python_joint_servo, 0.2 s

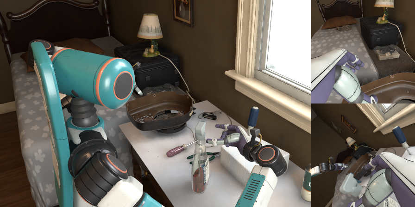R joints 48 31 -26 96 119 -72 30, 494 -28 947, -67 73 -9, 74 67 -5, 57, tips 15 -5 122, 15 99 120, 6 36 86, -8 31 78, -18 32 70. L joints 38 113 -43 128 -133 69 -32, 427 551 893, 54 4 -84, 8 -100 0, 74, tips 15 -3 122, 21 -91 122, 4 -93 123, -13 -92 119, -28 -92 103. Torso joints 255. Camera -24 -808 1556, 33 82 -46, 91 -41 -7
right.servo_j([0.837, 0.543, -0.455, 1.673, 2.080, -1.261, 0.516])
right.gripper.move(0.057)
right.move_thumb(0.015, -0.005, 0.122)
right.move_index(0.015, 0.099, 0.120)
right.move_middle(0.006, 0.036, 0.086)
right.move_ring(-0.008, 0.031, 0.078)
right.move_little(-0.018, 0.032, 0.070)
left.servo_j([0.661, 1.971, -0.758, 2.227, -2.320, 1.204, -0.551])
left.gripper.move(0.074)
left.move_thumb(0.015, -0.003, 0.122)
left.move_index(0.021, -0.091, 0.122)
left.move_middle(0.004, -0.093, 0.123)
left.move_ring(-0.013, -0.092, 0.119)
left.move_little(-0.028, -0.092, 0.103)
torso.move(0.255)

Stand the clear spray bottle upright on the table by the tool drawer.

right.servo_j([0.892, 0.548, -0.437, 1.593, 2.110, -1.320, 0.503])
right.gripper.move(0.058)
right.move_ring(-0.009, 0.031, 0.077)
left.servo_j([0.693, 2.033, -0.732, 2.260, -2.244, 1.206, -0.582])
left.gripper.move(0.093)
left.move_thumb(0.015, 0.008, 0.122)
left.move_index(0.021, -0.102, 0.119)
left.move_middle(0.004, -0.104, 0.123)
left.move_ring(-0.013, -0.104, 0.119)
left.move_little(-0.028, -0.100, 0.099)
